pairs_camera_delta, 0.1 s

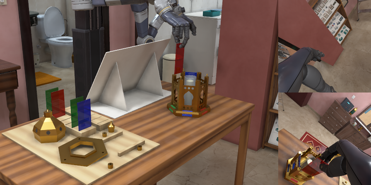R 172 -197 1420, 6 97 24, 76 11 -64, 0, tips 15 40 124, 24 53 125, 6 52 125, -10 43 56, -22 42 51. L 316 -387 2285, -1 94 33, -93 11 -36, 96, tips 15 12 123, 21 -106 124, 4 -106 125, -13 -107 122, -28 -104 102. Base. Camera 553, 1 -94 -33

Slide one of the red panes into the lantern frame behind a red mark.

R: position x=+0 y=-2 z=-1 rotation rx=+0.1 ry=+0.0 rz=+0.1 thumb thumb_x=+0 thumb_y=+16 thumb_z=-6 index index_x=-2 index_y=-6 index_z=-2 middle middle_x=-1 middle_y=-8 middle_z=-4 ring ring_x=+0 ring_y=+0 ring_z=+0 little little_x=+0 little_y=+0 little_z=+0 | L: position x=+0 y=+0 z=-1 | base forward=+0 left=+0 turn_left=+0.0
